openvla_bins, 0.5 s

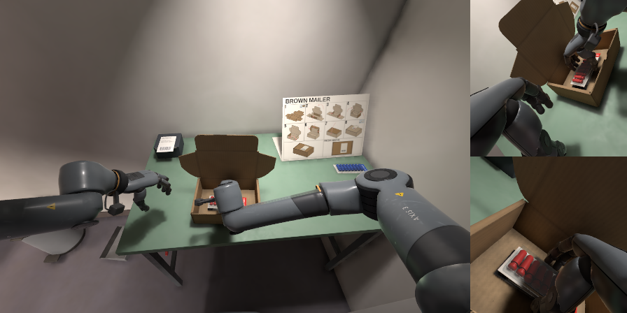R -33 173 706, 0 71 70, 2 -70 71, 58, tips 17 9 124, 27 84 125, 6 84 125, -16 85 121. L -252 134 576, 0 71 70, -56 58 -59, 59, tips 17 -9 123, 27 -84 125, 6 -85 125, -16 -84 121. Base. Head -1 45. Camera 653, 0 -71 -70

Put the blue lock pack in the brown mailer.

132 99 95 128 128 128 174 128 125 128 128 131 128 128 132 128 128 131 128 128 115 120 128 128 128 155 128 128 128 128 128 128 128 128 128 128 128 128 128 128 128 128 128
